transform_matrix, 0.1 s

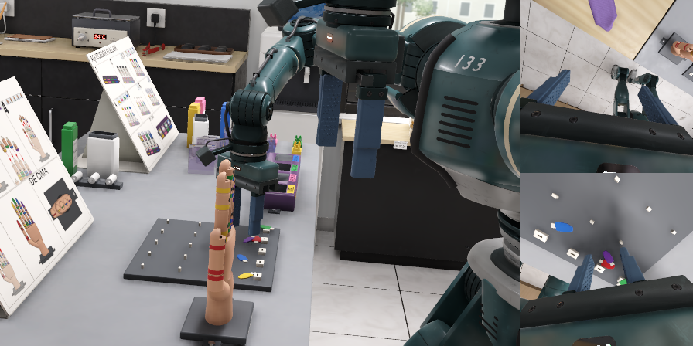R 355 -254 45, 0 0 -100, 54 -84 0, 43. L 379 340 332, 0 0 -100, 0 -100 0, 110. Base. Camera 619 1072 512, -20 -94 -27, -98 19 7
right matrix: 0.840 0.543 -0.004 0.355 0.543 -0.840 -0.001 -0.254 -0.004 -0.001 -1.000 0.045; gripper: 0.043
left matrix: 1.000 0.001 0.001 0.379 0.001 -1.000 -0.001 0.340 0.001 0.001 -1.000 0.332; gripper: 0.110
base: 0.000 0.000 0.000

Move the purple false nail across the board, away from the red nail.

right matrix: 0.846 0.533 -0.016 0.354 0.533 -0.846 -0.003 -0.255 -0.015 -0.007 -1.000 0.042; gripper: 0.035
